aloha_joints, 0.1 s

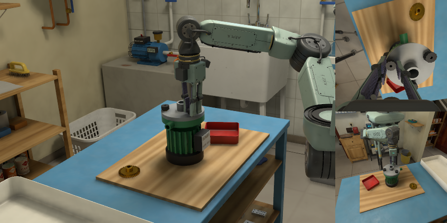R joints 78 115 -72 99 -62 102 137, 650 -170 209, 0 0 -100, 94 -33 0, 24. Torso joints 581. Base. Camera 170 943 676, 42 -83 -37, -90 -43 -6
[1.356, 2.015, -1.262, 1.720, -1.077, 1.778, 2.398, 0.20, 0.581, 0.000, 0.000, 0.000]

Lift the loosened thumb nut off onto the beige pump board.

[1.332, 1.951, -1.213, 1.721, -1.126, 1.838, 1.966, 0.16, 0.581, 0.000, 0.000, 0.000]
